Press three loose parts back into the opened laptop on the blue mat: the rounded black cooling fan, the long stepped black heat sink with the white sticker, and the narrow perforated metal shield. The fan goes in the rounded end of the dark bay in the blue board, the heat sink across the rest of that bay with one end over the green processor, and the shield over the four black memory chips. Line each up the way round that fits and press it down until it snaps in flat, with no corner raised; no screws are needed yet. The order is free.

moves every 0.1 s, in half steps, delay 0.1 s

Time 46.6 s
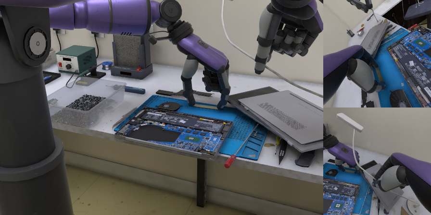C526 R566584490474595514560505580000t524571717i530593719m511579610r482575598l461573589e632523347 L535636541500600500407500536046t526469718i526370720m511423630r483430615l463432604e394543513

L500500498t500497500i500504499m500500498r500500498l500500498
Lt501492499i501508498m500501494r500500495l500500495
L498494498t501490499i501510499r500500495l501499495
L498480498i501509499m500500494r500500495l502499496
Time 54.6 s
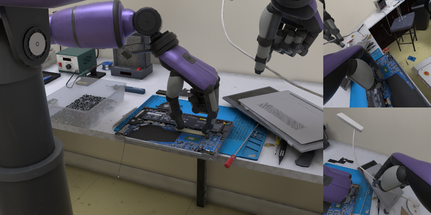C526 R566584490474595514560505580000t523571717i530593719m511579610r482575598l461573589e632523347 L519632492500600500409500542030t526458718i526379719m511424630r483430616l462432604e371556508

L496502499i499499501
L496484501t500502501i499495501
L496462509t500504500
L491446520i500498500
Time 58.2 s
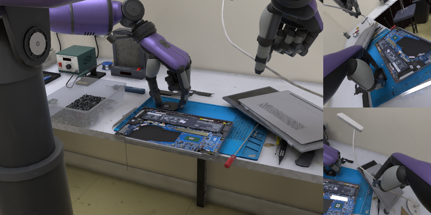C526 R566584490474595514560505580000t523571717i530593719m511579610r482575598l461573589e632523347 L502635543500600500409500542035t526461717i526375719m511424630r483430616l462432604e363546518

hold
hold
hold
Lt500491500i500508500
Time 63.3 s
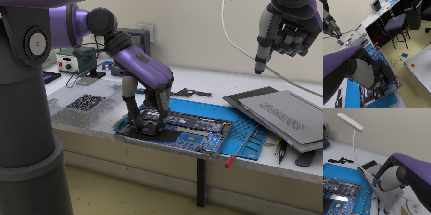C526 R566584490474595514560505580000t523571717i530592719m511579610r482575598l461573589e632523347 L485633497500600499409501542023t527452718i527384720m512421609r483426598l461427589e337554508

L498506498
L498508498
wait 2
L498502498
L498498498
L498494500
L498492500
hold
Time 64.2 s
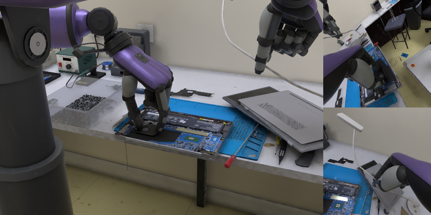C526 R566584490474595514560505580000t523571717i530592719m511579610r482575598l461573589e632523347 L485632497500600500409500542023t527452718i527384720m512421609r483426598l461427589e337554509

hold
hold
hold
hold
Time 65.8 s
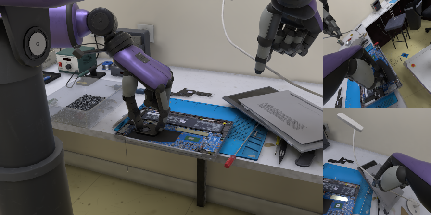C526 R566584490474595514560505580000t523571717i530592719m511579610r482575598l461573589e632523347 L485633497501600500409501542023t527452718i527385720m512421609r483426598l461427589e337554508

hold
L497510496
L497512496
L498514498
L498516498
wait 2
L495508497
L495498497
L495496497500502500500
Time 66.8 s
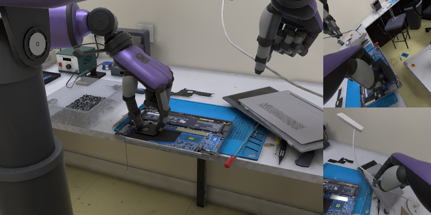C526 R566584490474595514560505580000t523571717i530592719m511579610r482575598l461573589e632523347 L485633497500600500409500542023t527452718i527385720m512421609r483426598l461427589e337554508

L497494496
L498494498
L500496498500500502500
L500500498
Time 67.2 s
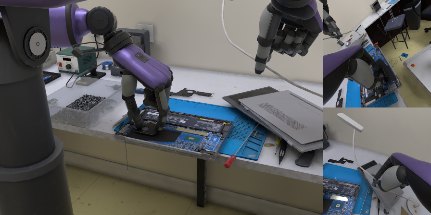C526 R566584490474595514560505580000t523571717i530592719m511579610r482575598l461573589e632523347 L485632497500600500410500543023t527452718i527384720m512421609r483426598l461427589e337554509

hold
L500502498
hold
hold
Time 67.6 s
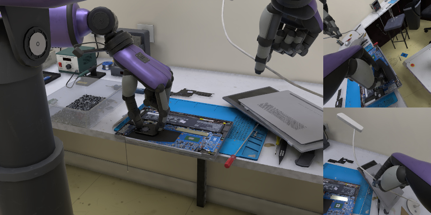C526 R566584490474595514560505580000t523571717i530592719m511579610r482575598l461573589e632523347 L485632497500600500410500543023t527452718i527384720m512421609r483426598l461427589e337554509

L498500498
L498502498
L498504498
L500506498
L498508498
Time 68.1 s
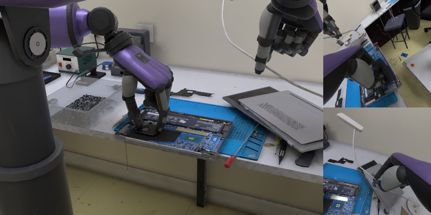C526 R566584490474595514560505580000t523571717i530592719m511579610r482575598l461573589e632523347 L485633497500600500410500543023t527452718i527385720m512421609r483426598l461427589e337554509

hold
hold
L498504498
L498498498
L500496498
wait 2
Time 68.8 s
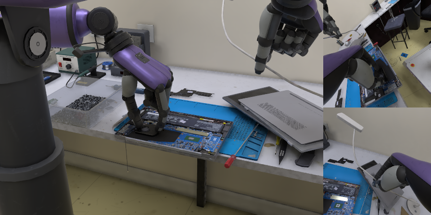C526 R566584490474595514560505580000t523571717i530592719m511579610r482575598l461573589e632523347 L485632497500600500410500543023t527452718i527385720m512421609r483426598l461427589e337554509

hold
hold
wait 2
L500500498
hold
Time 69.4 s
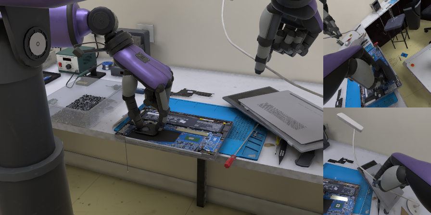C526 R566584490474595514560505580000t523571717i530592719m511579610r482575598l461573589e632523347 L485632497500600500410500543023t527452718i527384720m512421609r483426598l461427589e337554509

L500502498
hold
L500502498
L500504498
L500506498
L500508498
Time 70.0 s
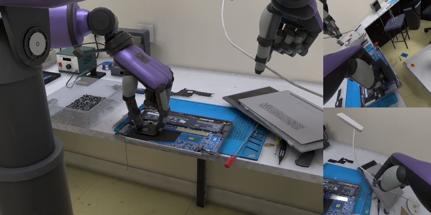C526 R566584490474595514560505580000t523571717i530592719m511579610r482575598l461573589e632523347 L485633497500600500410500543024t527453718i527385720m512421609r483426598l461427589e337554509

hold
L498508498
hold
hold
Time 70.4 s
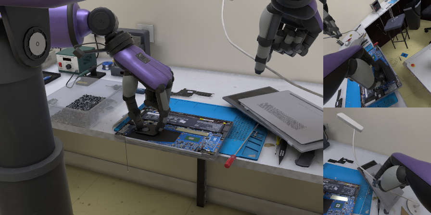C526 R566584490474595514560505580000t523571717i530592719m511579610r482575598l461573589e632523347 L485633497500600500410500543024t527453718i527385720m512421609r483426598l461427589e337554509

L498504498t500489497i501510497r499499499
L498502498t500491498i501508498
L498500498t500492498i500507498
Lt500493499i500506499r500499500l500500501
Lt500495499i500504499m499502505r500501503l501501503
Lt500499500i500501500m499502507r500503511l502504510
Lt500502500i500498500m499501512r500503509l501503509
Lm500501509r500503513
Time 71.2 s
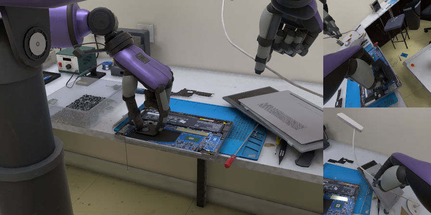C526 R566584490474595514560505580000t523571717i530592719m511579610r482575598l461573589e632523347 L485633497500600500410500543023t527452718i527384719m511423615r482428605l462430595e337554509

Lt499502500i499498500l500500503
Lt499502500i499498500m500500504r500502505l501500503
Lm500500504r500500502l501500503
Lm500500504l501500503
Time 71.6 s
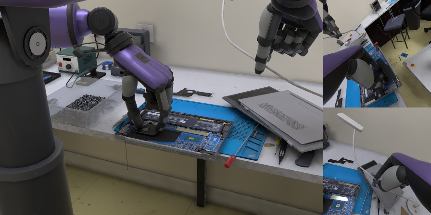C526 R566584490474595514560505580000t523571717i530592719m511579610r482575598l461573589e632523347 L485633497500600500410500543025t526454718i526382719m511424623r483430615l462430601e337554509

Lm500500504
Lm500500504l501501502
L500496498m500499504
L500482498
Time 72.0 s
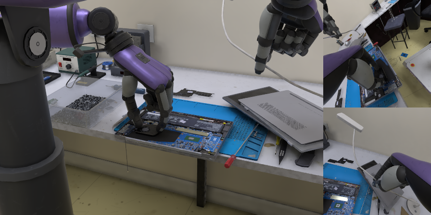C526 R566584490474595514560505580000t523571717i530592719m511579610r482575598l461573589e632523347 L485633497500600500410500543026t526455718i526381719m511425628r483430616l463431603e337554509

L500464498t500505500i499496500
L503450504500498500500t500508500i500493500e512480520
L506448511500492500500l500500501
L514462530500480500500i500496500
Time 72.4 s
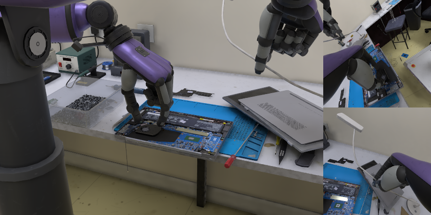C526 R566584490474595514560505580000t523571717i530592719m511579610r482575598l461573589e632523347 L486625498501600500409500542035t526461718i526376719m511423630r483430616l463431604e337551511

L521484547500470502500
L524498555498466500500
L527500556500464500500
L527498556502464500500
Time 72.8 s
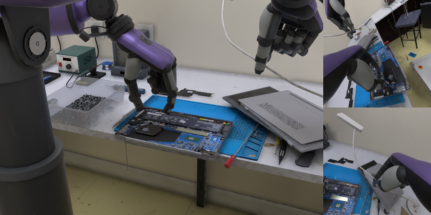C526 R566584490474595514560505580000t523571717i530592719m511579610r482575598l461573589e632523347 L490622508500600499402500520038t526463718i526374719m511423630r483430616l462431604e339552511

L526496554504464499500
L525500556504464497500
L527500556504464497500
L526500554506464499500
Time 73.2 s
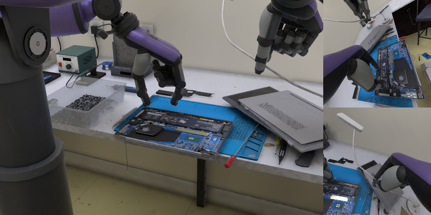C526 R566584490474595514560505580000t523571717i530592719m511579610r482575598l461573589e632523347 L496621521499600498400499493038t526463718i526374719m511423630r483430616l462431604e343556508

L527498556506464499500
L526498554506464499500
L527498556506464499500
L526500554504464499500
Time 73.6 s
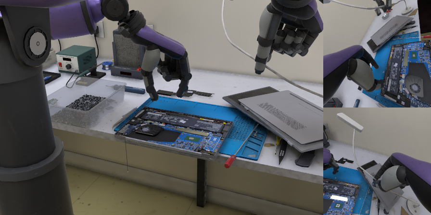C526 R566584490474595514560505580000t523571717i530592719m511579610r482575598l461573589e632523347 L502621533500600498406499466038t526463718i526374719m511423630r483430616l462431604e351559506

L527500556506464499500
L527500556506464501500
L527498556506464501500
L527498556506464499500e566500496
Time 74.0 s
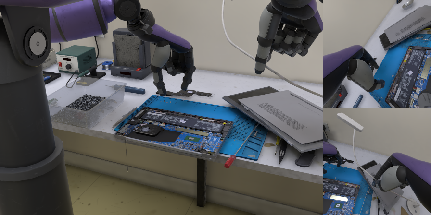C526 R566584490474596514560505580000t523571717i530592719m511579610r482575598l461573589e632523347 L507622546500600498419498442038t526463718i526374719m511423630r483430616l462431604e362562503

L527504556506464499500
L530510562506464501500
L532518565506466501500
L532520565506468499500
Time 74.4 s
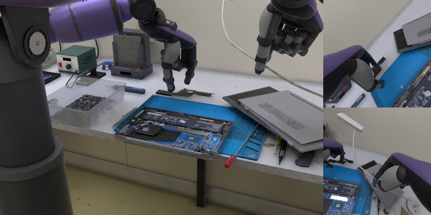C526 R566584490474596514560505580000t523571717i530592719m511579610r482575598l461573589e632523347 L514623560500600497437498422038t526463718i526374719m511423630r483430616l462431604e376562502

L527522560506470499500
L521518549508474499500
L517516540508480499500
L513510528508486499500
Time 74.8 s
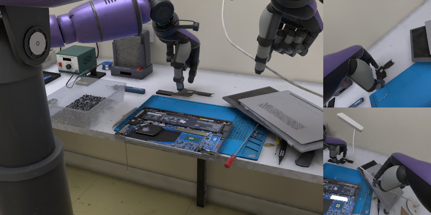C526 R566584490474596514560505580000t523571717i530592719m511579610r482575598l461573589e632523347 L520628572499600497454497411038t526463718i526374719m511423630r483430616l462431604e389559500

L507506517508490499500
L503502506
hold
hold
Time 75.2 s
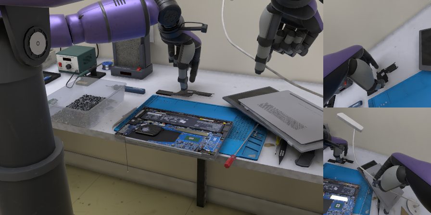C526 R566584490474595514560505580000t523571717i530592719m511579610r482575598l461573589e632523347 L521629576500600499460499409038t526463718i526374719m511423630r483430616l462431604e391559499

hold
hold
L500500498
hold
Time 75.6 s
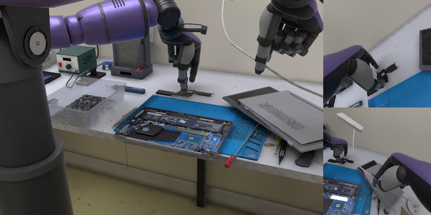C526 R566584490474595514560505580000t523571717i530592719m511579610r482575598l461573589e632523347 L521630576500600500460500409038t526463718i526374719m511423630r483430616l462431604e391560499

hold
hold
L498508498
L495518497e517490503
L495524497e517492503
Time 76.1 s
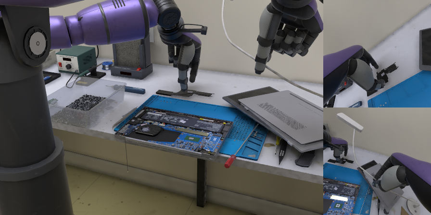C526 R566584490474595514560505580000t523571717i530592719m511579610r482575598l461573589e632523347 L521631576500600500460500409038t526463718i526374719m511423630r483430616l462431604e391560499

L497520496
L497518496
L500514498
hold
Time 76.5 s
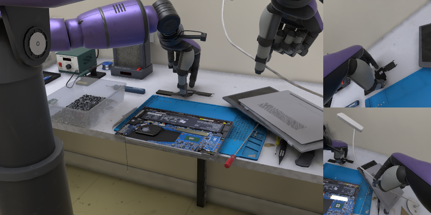C526 R566584490474595514560505580000t523571717i530592719m511579610r482575598l461573589e632523347 L521636576500600500460500409038t526463718i526374719m511423630r483430616l462431604e391560498

hold
hold
hold
Lt500490500i500508500
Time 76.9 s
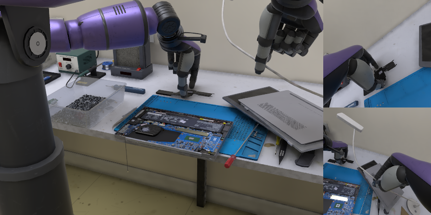C526 R566584490474595514560505580000t523571717i530592719m511579610r482575598l461573589e632523347 L521637576500600500460500409038t526463718i526374719m511423630r483430616l462431604e391561498

Lt500487500i500512500
Lt500487500i500513500
Lt500488500i500513500
Lt501494499i501505499m499500499r500500499l501500499
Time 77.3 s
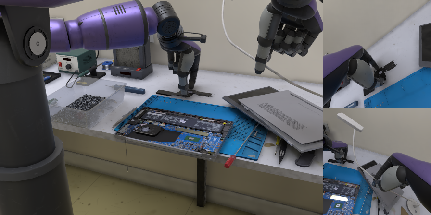C526 R566584490474595514560505580000t523571717i530592719m511579610r482575598l461573589e632523347 L521636576500600500460500409022t526452718i526383720m511424630r483430616l462431604e391560498

Lt502489497i502511496m500500495r500499496l501500496
Lt502482495i503518494m500501494r500500495
Lt501480494i502520494m500501494r500500495l501499496
L499500496m500500494r500500495l501499496
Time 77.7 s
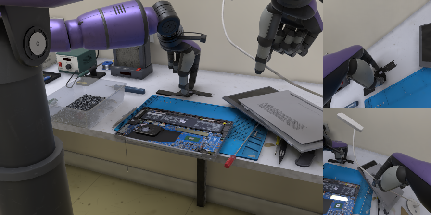C526 R566584490474595514560505580000t523571717i530592719m511579610r482575598l461573589e632523347 L521636576500600500460500409020t527450718i527384720m511424625r483430611l463431601e391560498

L497496496m500500494r500499495l501499496
L497488496m500500495r500499495l501499496
L500482498m500500495r500499495l500499496
L500476500m500500495r499499495l500499496
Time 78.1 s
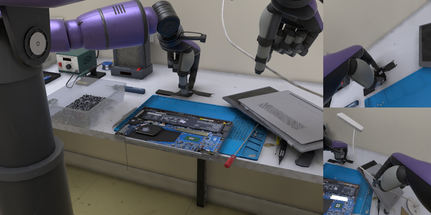C526 R566584490474595514560505580000t523571717i530592719m511579610r482575598l461573589e632523347 L521635576500600500460500409021t526451718i526384719m512424618r483429606l463429595e390561498

L500476498m500500495r499499495l500499496
L500478498m500499496r499499496l500499496
hold
Lm500498497r500498498l500499498
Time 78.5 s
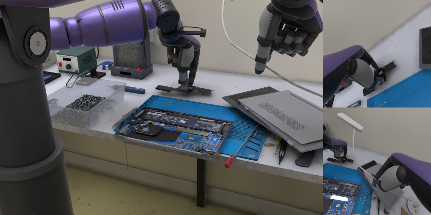C526 R566584490474595514560505580000t523571717i530592719m511579610r482575598l461573589e632523347 L521631576500600500460501408021t526451718i526384719m512423612r483428600l462428590e390560499

hold
Lr500497499
L500490498
L500476498
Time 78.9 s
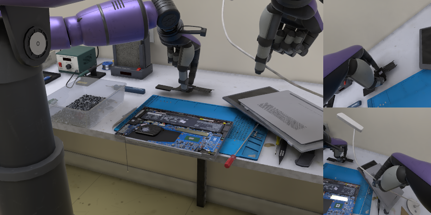C526 R566584490474595514560505580000t523571717i530592719m511579610r482575598l461573589e632523347 L521631576500600500460500409022t526451718i526384719m512422609r483426598l461427589e390560499

L498466490
L494466479
L490476457
L486488433e494510491
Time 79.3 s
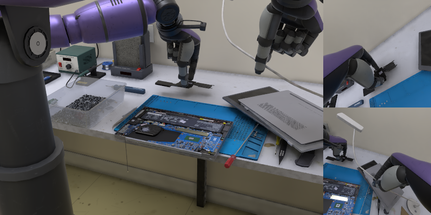C526 R566584490474595514560505580000t523571717i530592719m511579610r482575598l461573589e632523347 L520625573501600501460501408022t526451718i526384719m512422609r483425598l461427589e388561499

L482498416e489516484
L479502410e492520479
L481502410e496520478
L482502412e498518478
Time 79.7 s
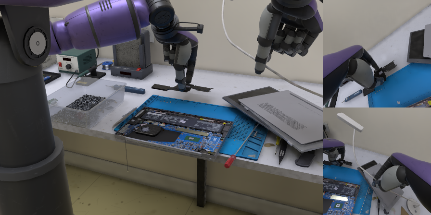C526 R566584490474595514560505580000t523571717i530592719m511579610r482575598l461573589e632523347 L516624556502600502460503408022t526451718i526384719m512422609r483425598l461427589e380568493

L480502412e500516478
L480500412e502514477
L482502412e502514477
L481502410e502514477
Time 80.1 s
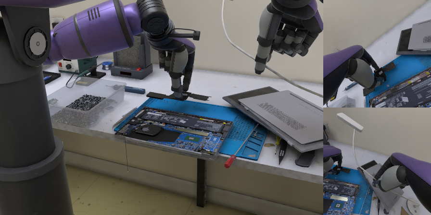C526 R566584490474595514560505580000t523571717i530592719m511579610r482575598l461573589e632523347 L512624537502600502460503408022t526451718i526384719m512422609r483425598l461427589e375573486

L482502412e504514477
L481502410e504514475
L481500410e504514475
L481500410497502505500e504514475
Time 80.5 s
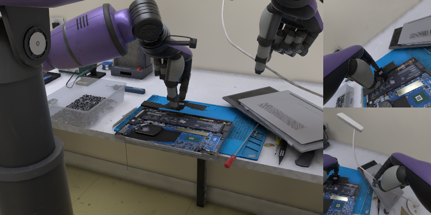C526 R566584490474595514560505580000t523571717i530592719m511579610r482575598l461573589e632523347 L508624519502600502460502408022t526451718i526384719m512422609r483425598l461427589e372578479

L482502412e506514475
L482502414e506512475
L484506424e506510475
L486512433e506510479
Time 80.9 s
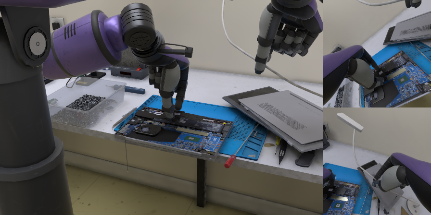C526 R566584490474595514560505580000t523571717i530592719m511579610r482575598l461573589e632523347 L504624501502600502459502409022t526451718i526384719m512422609r483425598l461427589e369582471

L490518445e505508483
L492520455e506506487
L492516467
L493514475
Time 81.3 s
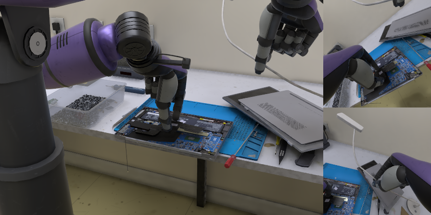C526 R566584490474595514560505580000t523571717i530592719m511579610r482575598l461573589e632523347 L502628490501600501459501409022t526451718i526384719m512422609r483425598l461427589e368585467

L495508485
L499502492
hold
hold
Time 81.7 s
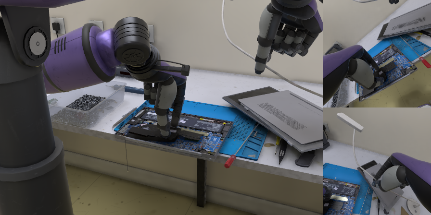C526 R566584490474595514560505580000t523571717i530592719m511579610r482575598l461573589e632523347 L502629487500600501459501409022t526451718i526384719m512422609r483425598l461427589e368585465

hold
L496500501500502500500
L496502503
L496504503500502500500
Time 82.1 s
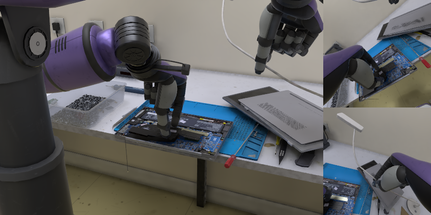C526 R566584490474595514560505580000t523571717i530592719m511579610r482575598l461573589e632523347 L501630488500600500459500409022t526451718i526384719m512422609r483425598l461427589e367585466

L498504498
L500504498
L500504498
hold
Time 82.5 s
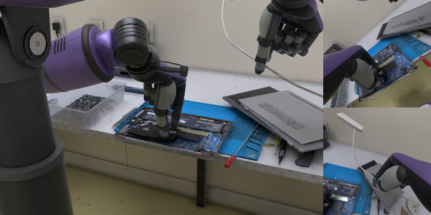C526 R566584490474595514560505580000t523571717i530592719m511579610r482575598l461573589e632523347 L501631488500600500458500409022t526451718i526384719m512422609r483425598l461427589e367585466

hold
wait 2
L499500496
L499502496
hold
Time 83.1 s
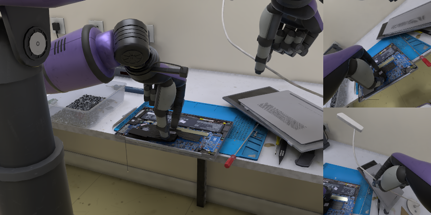C526 R566584490474595514560505580000t523571717i530592719m511579610r482575598l461573589e632523347 L501631488500600500458500409022t526451718i526384719m512422609r483425598l461427589e367585466

L500502498
L500502498
L500502498
L500502498
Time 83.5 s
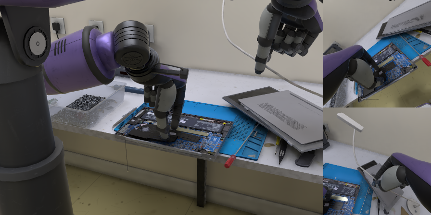C526 R566584490474595514560505580000t523571717i530592719m511579610r482575598l461573589e632523347 L501632488500600500458500409022t526451718i526384719m512422609r483425598l461427589e367585465

hold
L500502498
hold
L498502498
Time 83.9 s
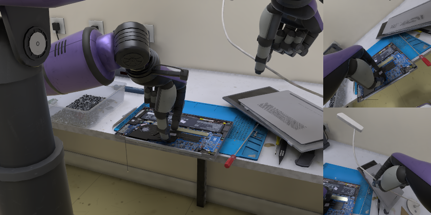C526 R566584490474595514560505580000t523571717i530592719m511579610r482575598l461573589e632523347 L501633488500600500458500409022t526451718i526384719m512422609r483425598l461427589e367585465

L498504498
L498506498
hold
L500506498
hold
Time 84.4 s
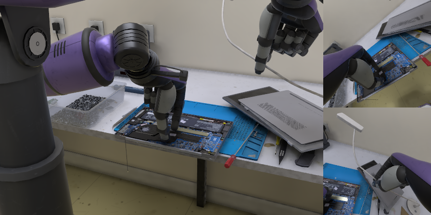C526 R566584490474595514560505580000t523571717i530592719m511579610r482575598l461573589e632523347 L501633488501600501458501409022t526452718i526385719m512422609r483425598l461427589e366585465

hold
L500500498
L498496498
hold
L498496500
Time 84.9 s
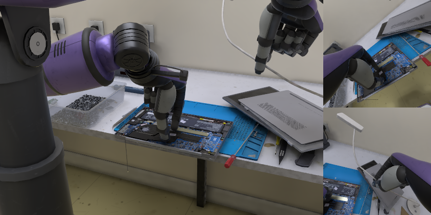C526 R566584490474595514560505580000t523571717i530592719m511579610r482575598l461573589e632523347 L501633488500600500458500409022t526451718i526384719m512422609r483425598l461427589e366585465

hold
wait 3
L500500500
hold
L498502498
